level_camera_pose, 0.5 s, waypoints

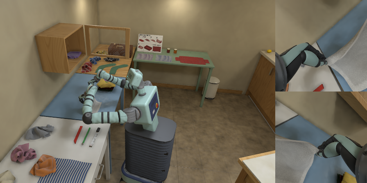R -416 1038 1652, -8 99 -15, -95 -3 31, 0, tips 12 34 105, 19 41 105, 5 42 106. L -440 1050 1436, -2 99 14, 99 3 -10, 0, tips 13 -32 105, 18 -43 106, 7 -43 106. Base. Camera 1227, 3 54 84, 100 -5 0
R396760663492599485405497531000t500500500i500500500m500500500 L390763609498599514599503490000t500500500i500500500m500500500 B500500500

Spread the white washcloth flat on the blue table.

R387766664485598487405490531000t504530485i496481489m499489493 L381769610495599515599507490000t503469485i498520490m497511494
